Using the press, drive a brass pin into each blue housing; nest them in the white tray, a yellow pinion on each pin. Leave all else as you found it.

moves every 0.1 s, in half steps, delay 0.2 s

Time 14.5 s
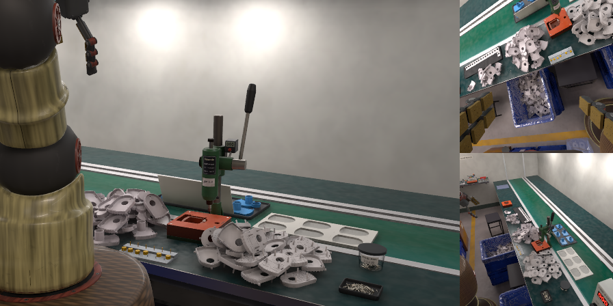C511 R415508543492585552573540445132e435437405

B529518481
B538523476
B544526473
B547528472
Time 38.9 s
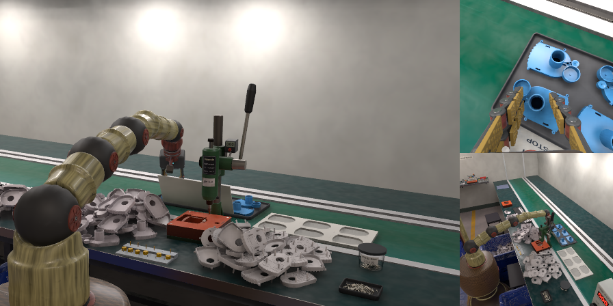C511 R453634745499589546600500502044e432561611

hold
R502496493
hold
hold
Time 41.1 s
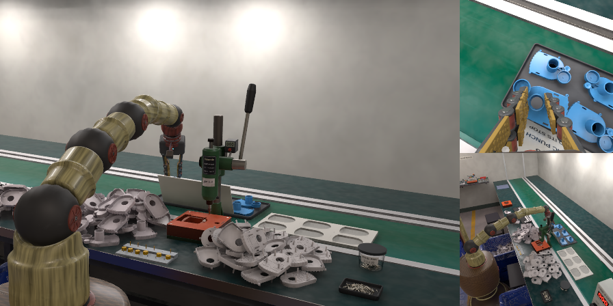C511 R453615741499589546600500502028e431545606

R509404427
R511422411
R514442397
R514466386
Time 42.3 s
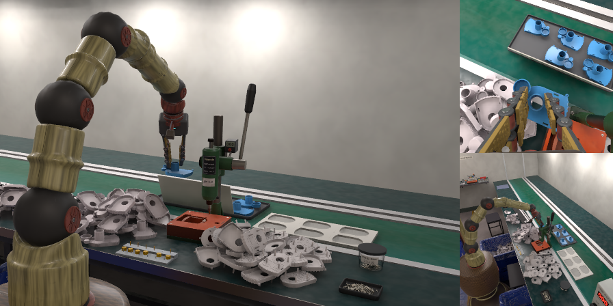C511 R460594677500589546600500500028e428492556

R513534387499504501500
R514542389499504501500
R514546392499506501500
R513552396497506500500
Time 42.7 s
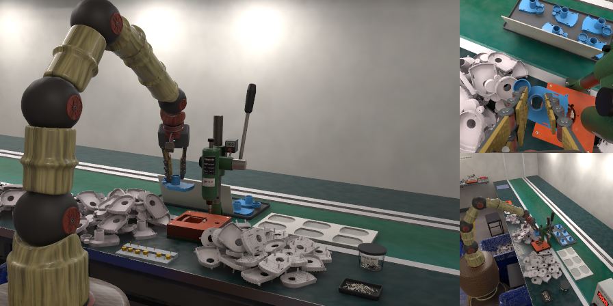C511 R463601658501589546600501497028e427487542

R514556397497506500500
R512558399497506500500
R514558400499506501500
R511562411500506500500
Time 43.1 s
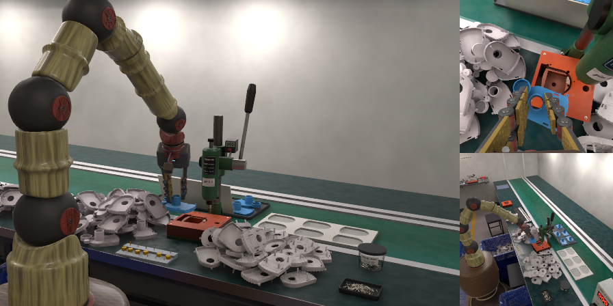C511 R465613637503589545600501493028e425486533

R509570427500506500500
R506574456
R504572480
R502554496
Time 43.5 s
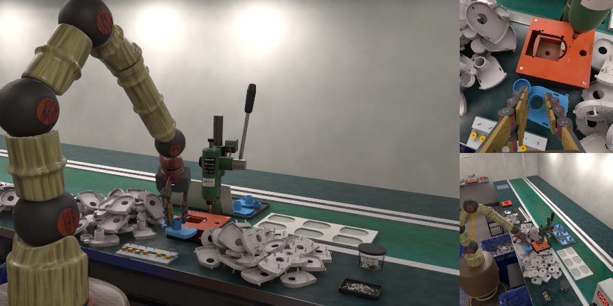C511 R467627623504589546599501489028e426490530

R500534497
R499512499
R499502496
hold
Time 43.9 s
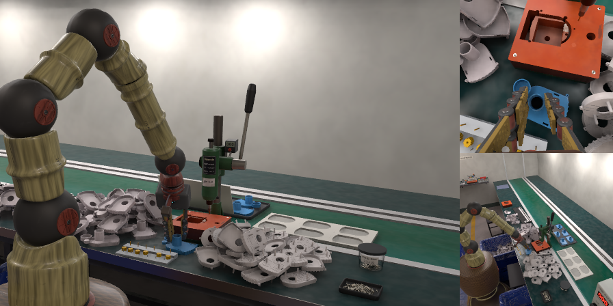C511 R467635622504589545599501489028e428495533

hold
R499502496497500500511
hold
R499502496500500500500
hold
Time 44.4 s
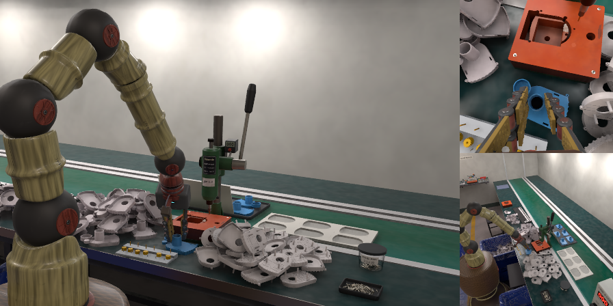C511 R467635622505589545599500489029e428494533

hold
hold
hold
hold
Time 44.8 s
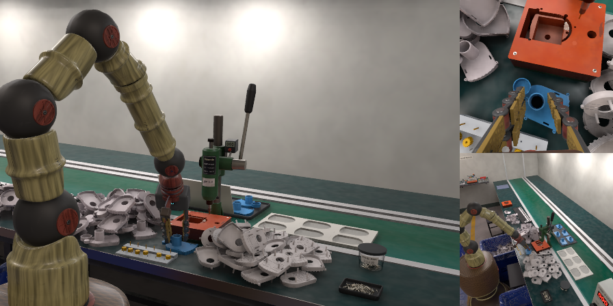C511 R467636622505589545599501489039e428495533

hold
hold
R501498501
R500498503
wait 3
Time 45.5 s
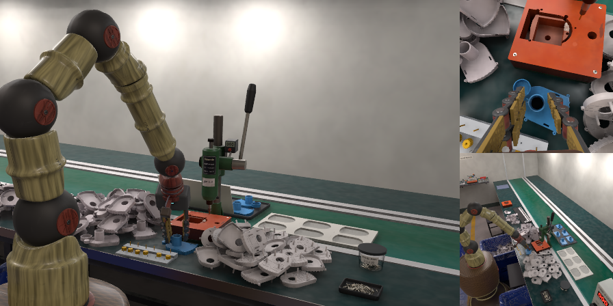C511 R467636623505589545599501489039e428495533

R500478492e496494490
R501462486499496499506e489484480
R503450483494480497500
R505458485487462495500
R510472493485446495500
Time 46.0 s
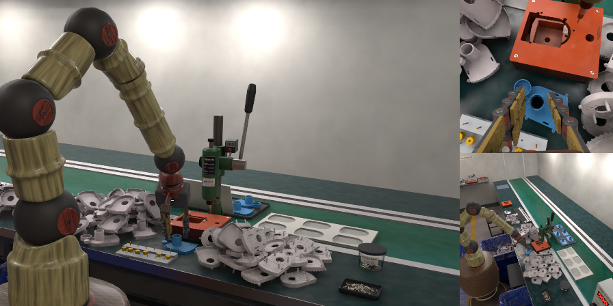C511 R467631621504589545600500491039e426492530

R511486498485438495500
R511494500487436498500
R511494500489434500500
R511494500491434502500
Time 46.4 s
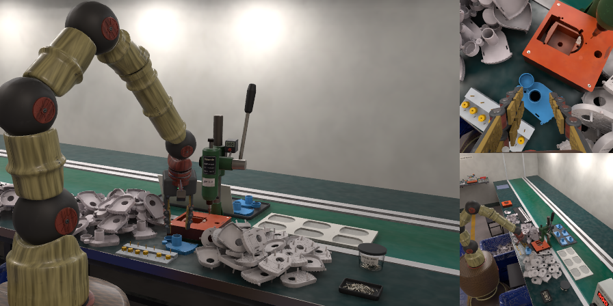C511 R468627620492593535596497529045e431492533

R511494500494434503500
R510494502498434507500
R511492503500434508500
R511494503504436510500
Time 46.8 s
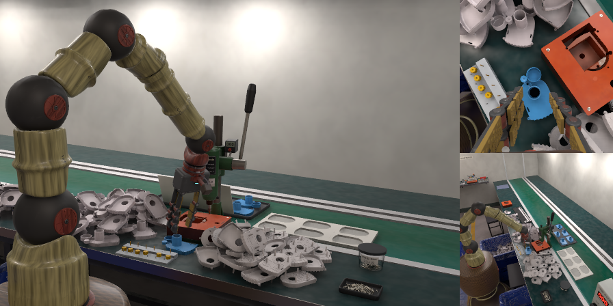C511 R471626621477595522572501569045e438496541

R510494502507436513500
R508494500508442514500
R508492500508450514500
R506494500507464510500
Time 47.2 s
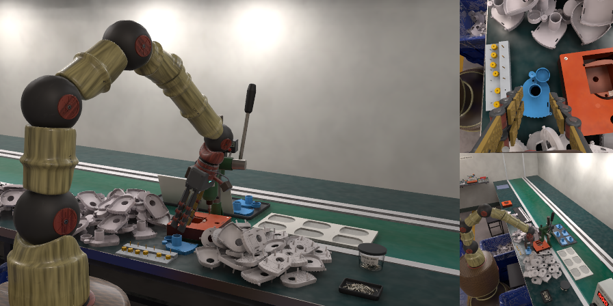C511 R473625622462592511534503594045e446501549

R503496500507476507500
hold
hold
R500496497500500500500
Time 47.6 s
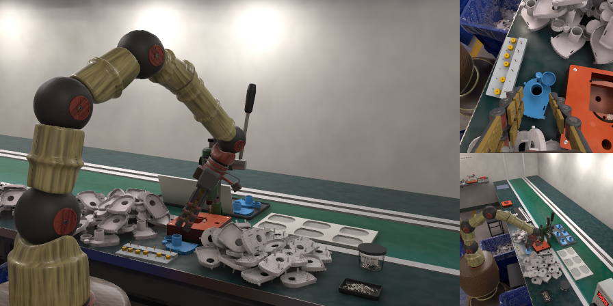C511 R474625622454589505511500599045e450504552

hold
hold
R490514501
R480530502
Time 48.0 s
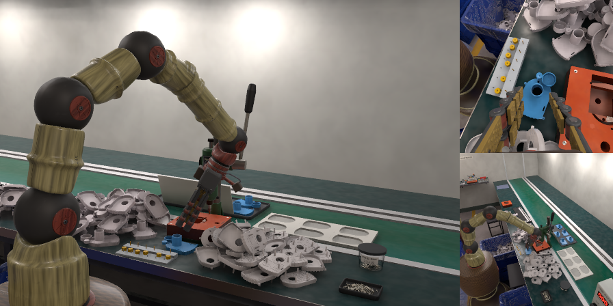C511 R474625622454589505511500599045e450505552

R472546502
R472546502
R476540500
R483526499
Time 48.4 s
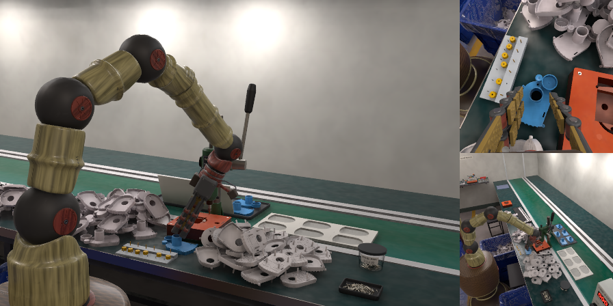C511 R470633623454589505511500599045e450507555

R490512498
hold
hold
R501496499500500500472
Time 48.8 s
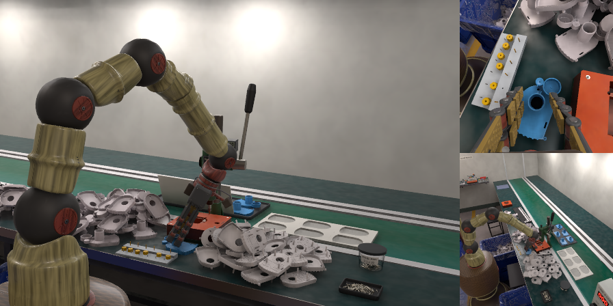C511 R467637623454589505511500599045e450509556

hold
hold
R499498499
hold
hold
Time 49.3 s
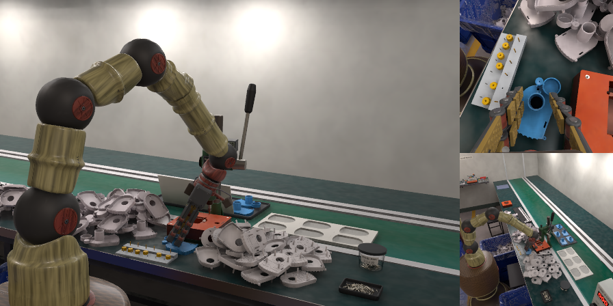C511 R467637623454589505511500599044e450509556

hold
hold
hold
hold
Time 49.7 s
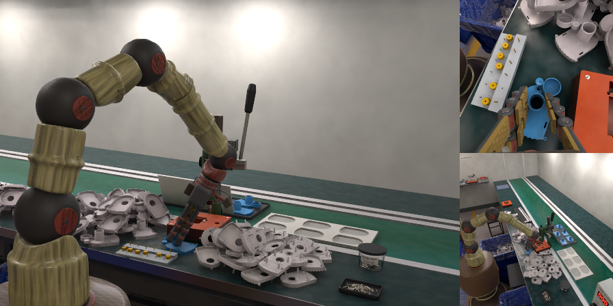C511 R467637623454589505511500599028e450509556

hold
hold
R499474499
R500448500497504497500
R498422507489518491500
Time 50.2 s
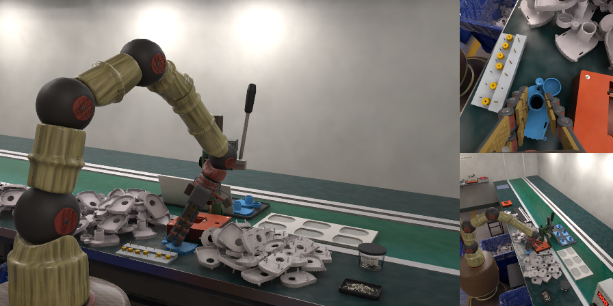C511 R467637623454589505511500599028e450508555

R494418514479536484500
R489428521474550478500
R488448522473558473500
R491460525476564474500
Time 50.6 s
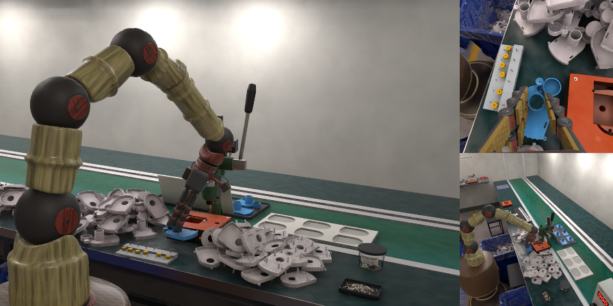C511 R466621626464593503533509594028e442500551

R492464524480566472500
R492466521483568472500
R492470518486568473500
R495472518488568475500
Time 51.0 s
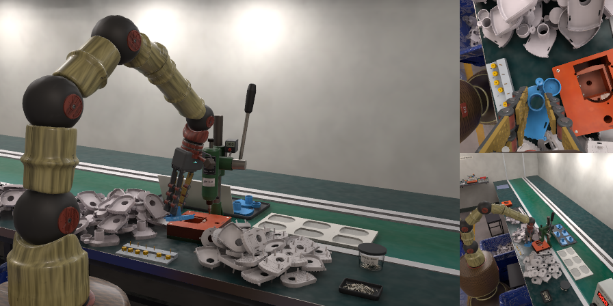C511 R465615630481598501568513572028e434495549

R497476514491570476500
R498482510492570477500
R500486508495570477500
R501490507495570477500
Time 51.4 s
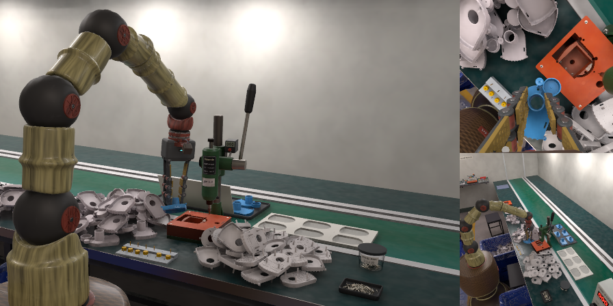C511 R463610634500600497597501525028e429493550

R501494504498570477500
R503498503500572476500
R503502500501572477500
R503502500502570476500
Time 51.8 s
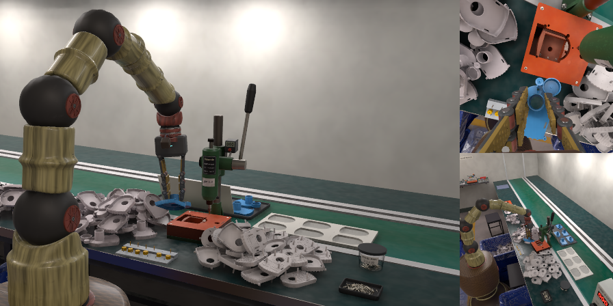C511 R463609636511599492598488483028e426494552

R503504500505570476500
R504502502508568473500
R504504504510568472500
R504506516518566472500
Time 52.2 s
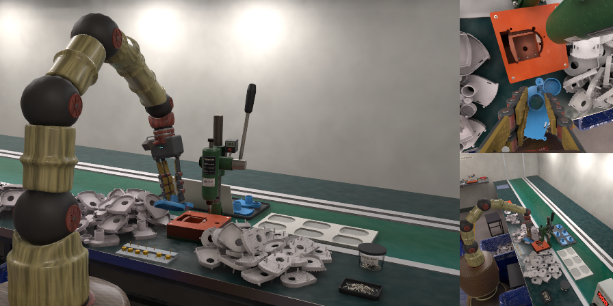C511 R464610636522597486575474439028e424496556

R502512531525562471500
R501516551538556470500
R502522569546548474500
R514532568548538478500
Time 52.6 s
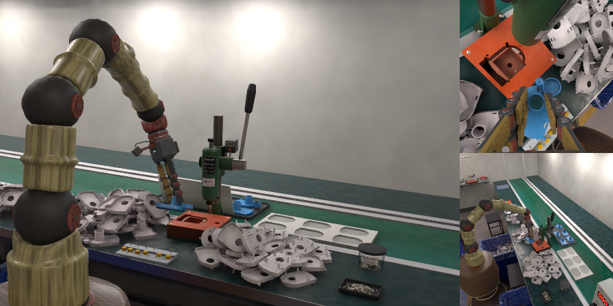C511 R464613641534593485534473410028e421500561

R529540561540528485500
R537536537526516490500
R533526515513506496500
R520510501
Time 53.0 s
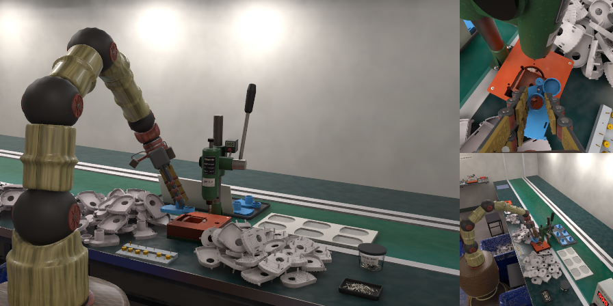C511 R468620655546589501507498400028e421505565

R507500496
hold
hold
R501498499500502500500
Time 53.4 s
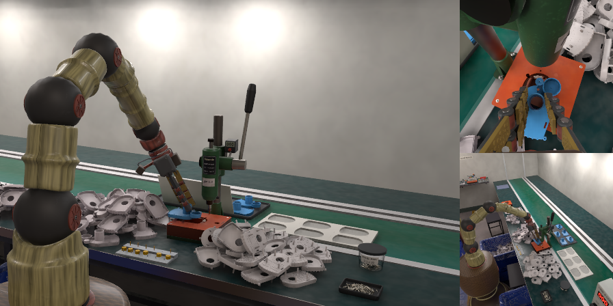C511 R471622656546588504506501400028e422506565

hold
hold
hold
hold
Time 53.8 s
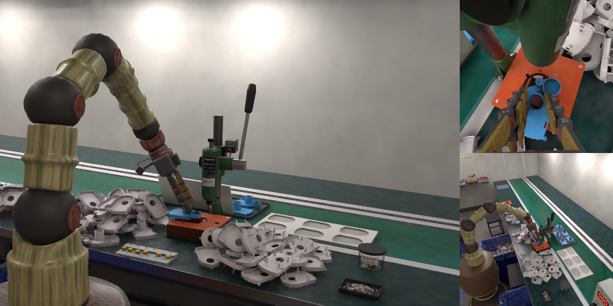C511 R471623656547588503505501400028e422506566

R512502495501498504500
R524506494500498508500
R533508491500500508500
R531506496501500507500
R526504498
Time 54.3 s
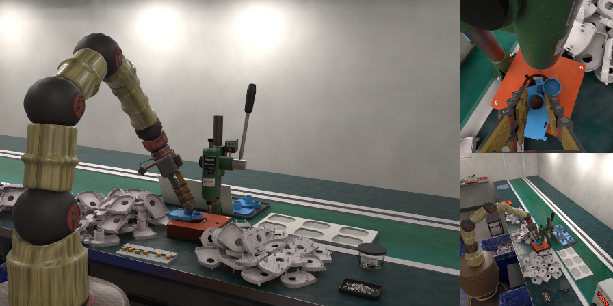C511 R474624655543590503506501400028e425506566

R520500498
R516500496
R513502496
R506504497500500497500
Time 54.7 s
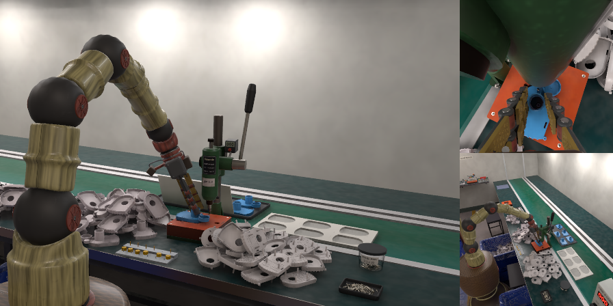C511 R479625655542591504506501400028e427507566

R500506497500500494500
R497506497500500492500
R497506497499500493500
hold
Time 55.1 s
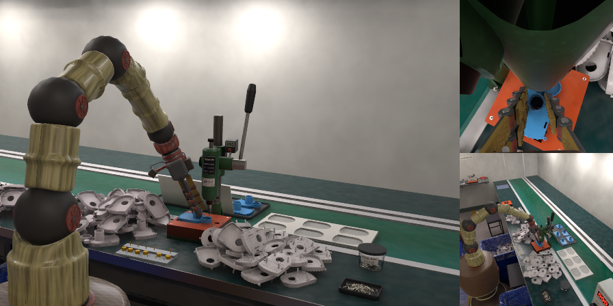C511 R480627655544590504506501400028e427508567

R500500497501500499500
hold
hold
R500498497500500500510
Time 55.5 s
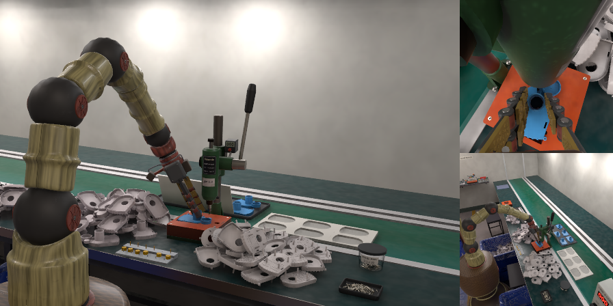C511 R480627655546589504506501400028e426508567

R500498497500500500508
hold
hold
hold
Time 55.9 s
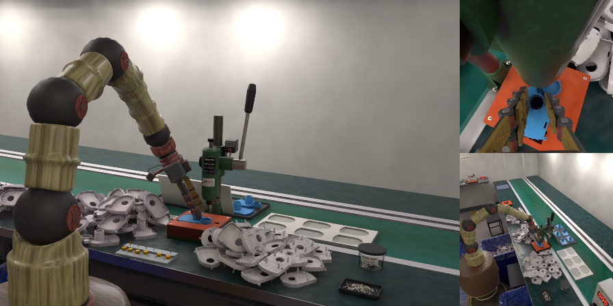C511 R480627655546589504506501400028e426508567

hold
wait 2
R492478497
R482456495500500503540
R473430492503500506540
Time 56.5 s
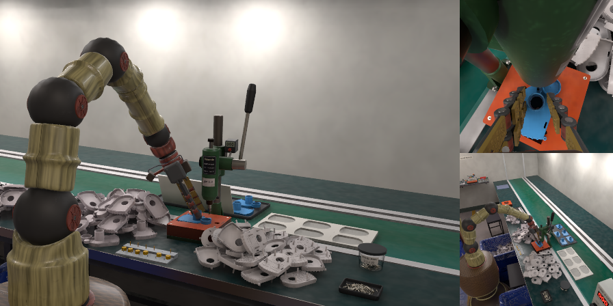C511 R479627655546589504506501400036e426508567

R471416486502498511540
R474398481506496521540
R477388472507494531540
R484382471509494536540
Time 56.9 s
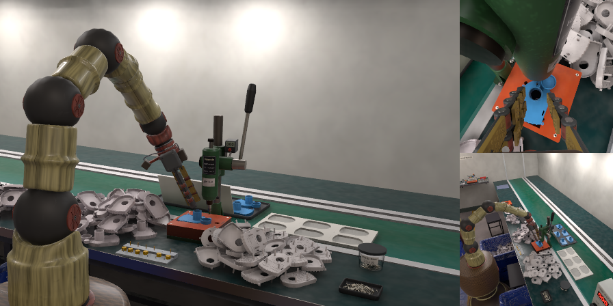C511 R474614654541591506507503400036e423499558

R488382470509496536540
R498382472509498533540
R510382472510500529535
R528384474510504526500
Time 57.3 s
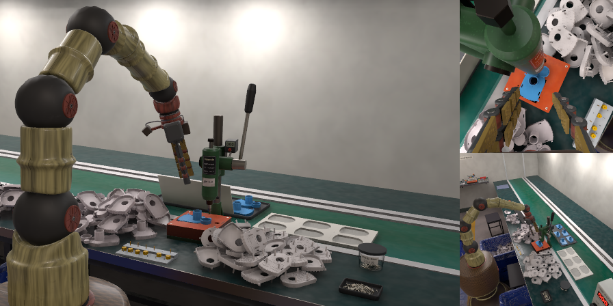C511 R470591648520597513509512401064e425489543

R541386476510508523500
R555390479511510517500
R563396480511510512500
R567398479511510512500
